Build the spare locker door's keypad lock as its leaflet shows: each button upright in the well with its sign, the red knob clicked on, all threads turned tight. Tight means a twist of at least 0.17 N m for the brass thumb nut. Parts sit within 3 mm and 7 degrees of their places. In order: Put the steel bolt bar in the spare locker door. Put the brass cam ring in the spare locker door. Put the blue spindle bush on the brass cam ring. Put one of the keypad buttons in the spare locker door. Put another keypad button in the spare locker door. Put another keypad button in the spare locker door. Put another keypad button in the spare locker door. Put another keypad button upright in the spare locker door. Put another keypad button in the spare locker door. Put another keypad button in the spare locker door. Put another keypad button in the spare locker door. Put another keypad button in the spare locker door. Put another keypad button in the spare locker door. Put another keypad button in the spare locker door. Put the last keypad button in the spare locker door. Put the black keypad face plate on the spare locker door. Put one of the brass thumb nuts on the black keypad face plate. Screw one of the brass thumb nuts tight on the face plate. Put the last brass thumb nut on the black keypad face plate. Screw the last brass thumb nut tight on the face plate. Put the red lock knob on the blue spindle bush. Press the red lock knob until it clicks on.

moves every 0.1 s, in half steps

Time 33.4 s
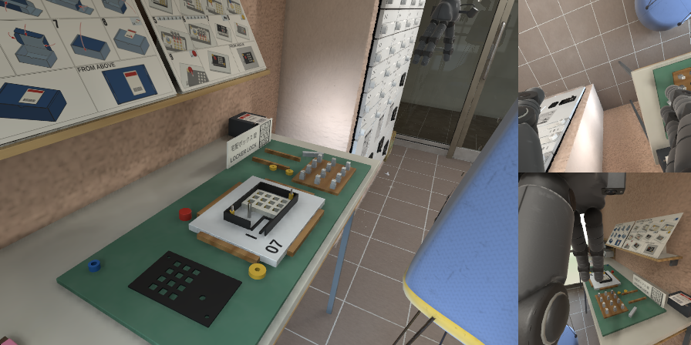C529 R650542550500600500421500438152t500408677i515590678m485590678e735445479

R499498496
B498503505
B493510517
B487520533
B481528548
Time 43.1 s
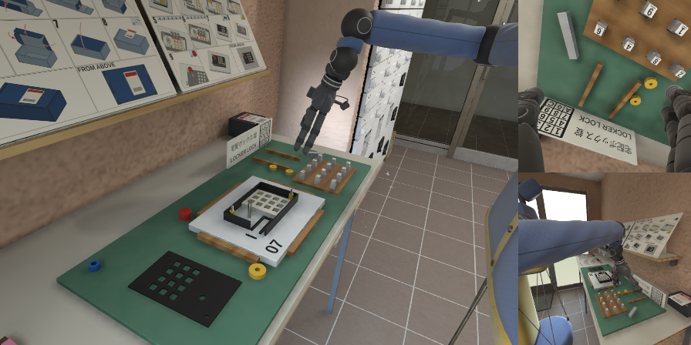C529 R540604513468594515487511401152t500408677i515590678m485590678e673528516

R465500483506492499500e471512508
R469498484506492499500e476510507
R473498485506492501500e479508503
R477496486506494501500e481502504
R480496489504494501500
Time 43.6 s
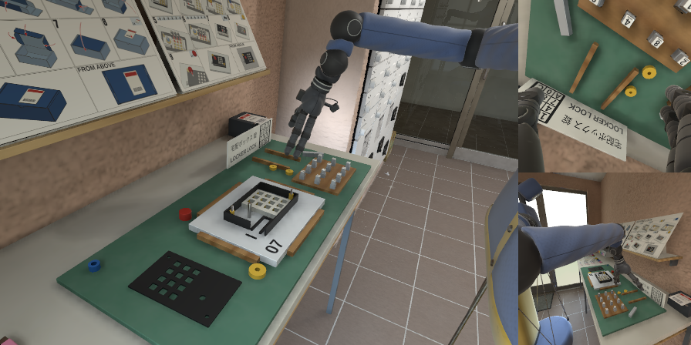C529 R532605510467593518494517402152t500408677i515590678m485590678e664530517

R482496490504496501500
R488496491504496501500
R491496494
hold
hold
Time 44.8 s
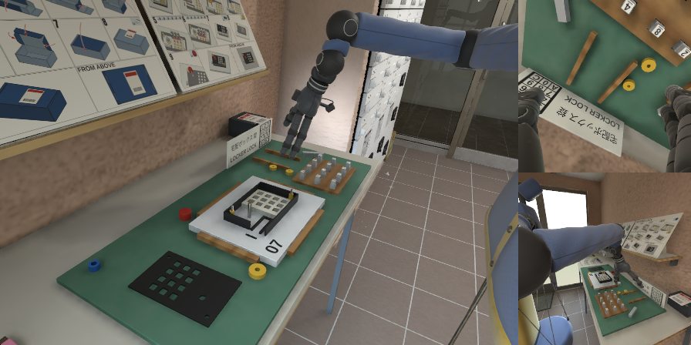C529 R528604508466592519497519402152t500408677i515590678m485590678e661531518

hold
Rt500501500i500499500m500499500
R504496499500498498500t500510500i500490500m500490500e502488500
R511494505499496496500t500512500i500488500m500488500e506486499
R514492510498496493500t500511499i500489499m500489499e510486500
R518496510498496491500t500508499i500490499m500490499e508482502
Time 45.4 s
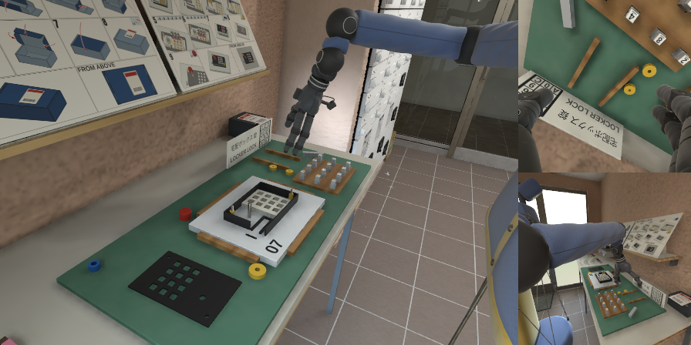C529 R531604510469593517500518402133t500421677i515577678m485577678e661529518

R518496512498496491500t500507500i500489500m500489500e508484502
R516494512498496493500t500506500i500488500m500488500e504484501
R516494510498496493500t500506500i500488500m500488500e504482501
R518496512500494492500t500507500i500488500m500488500e502486500
R519496515498494491500t500508500i500488500m500488500e502482500
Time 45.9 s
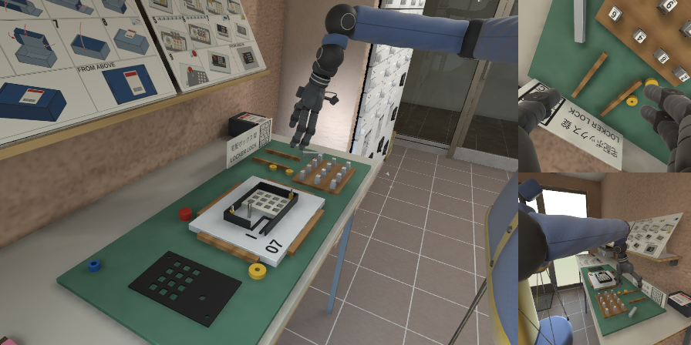C529 R536604514475596514507516402105t500432677i515559678m485559678e662524519

R521498515496494491500t500508500i500488500m500488500e502482500
R523494516496494489500t500509500i500488500m500488500e506482501
R524494518496494489500t500509500i500488500m500488500e504480501
R524496518496494489500t500510500i500488500m500488500e504480501
R524498518496492489500t500510500i500488500m500488500e498482501
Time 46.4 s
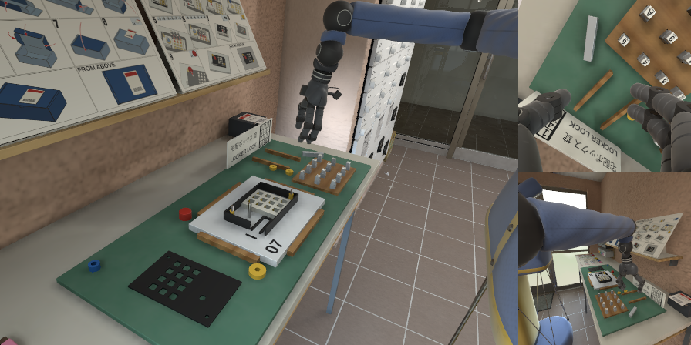C529 R542604519484598509514511402073t500445677i515541678m485541678e663518519

R524498518496492489500t500510500i500488500m500488500e500478502
R524500518496494489500t500512500i500488500m500488500e498478501
R524502518496494489500t500512500i500488500m500488500e498476501
R523506518496492489500t500512500i500489500m500489500e496474501
R521508515496492491500t500512500i500495500m500495500e496482501
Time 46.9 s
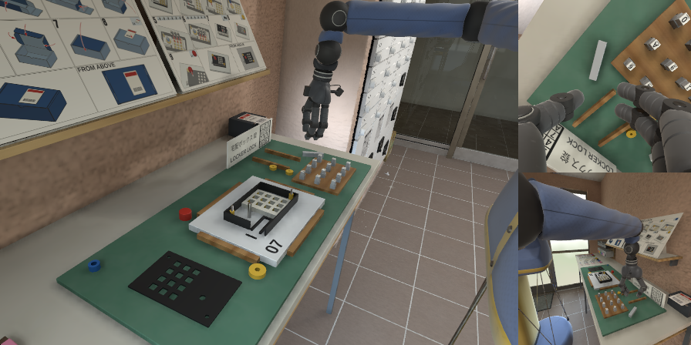C529 R549605525493600504522505403039t500463677i515524678m485524678e662512519

R521510515496494491500t500512500i500496500m500496500e494486501
R520516513498496491500t500513500e493486502
R518518512498496493500t500505498i500494498m500494498e492490500
R515522508497496495500t500501500i500499500m500499500
R511526505499496496500t500506498i500496499m500496499
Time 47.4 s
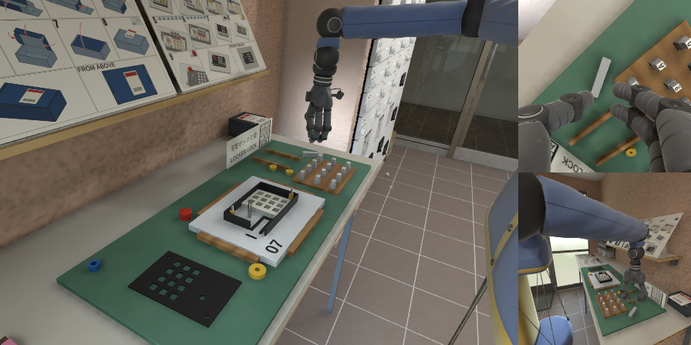C529 R554611529499600500526501404023t500474676i515520677m485520677e660509520

R507528504t500519494i500489496m500489496
R504526501500498498500t500499501i500502501m500502501
R502524499t500496502
R503520497500500500500
R501510496
